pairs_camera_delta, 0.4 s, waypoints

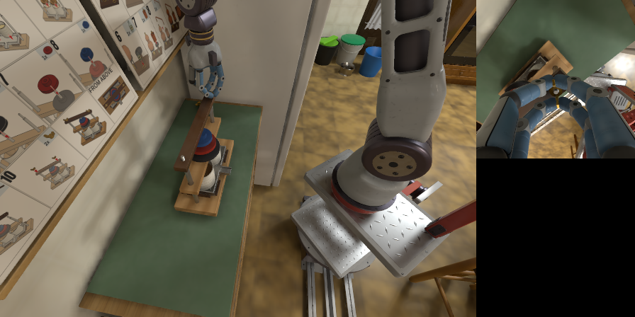R -92 -211 669, 0 61 79, 78 -49 38, 0, tips 18 -8 147, 18 5 146, -18 9 147, -18 -4 145. Base. Camera 688, 0 -61 -79

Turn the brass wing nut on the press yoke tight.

position x=+1 y=-2 z=-1 rotation rx=-0.1 ry=+4.4 rz=+5.5 thumb thumb_x=+1 thumb_y=+36 thumb_z=-25 index index_x=+0 index_y=-41 index_z=-35 middle middle_x=+0 middle_y=-47 middle_z=-38 ring ring_x=+0 ring_y=+39 ring_z=-33 | base forward=+0 left=+0 turn_left=+0.0
